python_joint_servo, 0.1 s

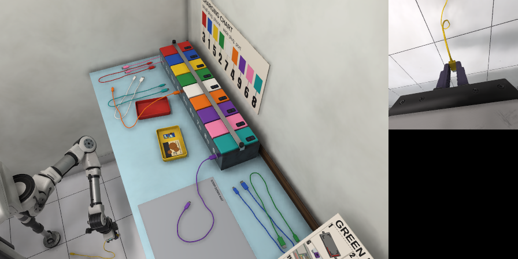R joints -40 81 134 141 -39 -72 -104, 464 -126 254, 15 -5 -99, 17 98 -2, 15. Torso joints 209. Base. Camera 518 -815 1799, 34 53 -78, 84 -55 -1
arm.servo_j([-0.695, 1.421, 2.335, 2.453, -0.688, -1.257, -1.821])
arm.gripper.move(0.015)
torso.move(0.209)
base.move(0.000, 0.000, 0.000)

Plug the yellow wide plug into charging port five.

arm.servo_j([-0.692, 1.417, 2.343, 2.446, -0.680, -1.252, -1.824])
arm.gripper.move(0.000)
torso.move(0.219)
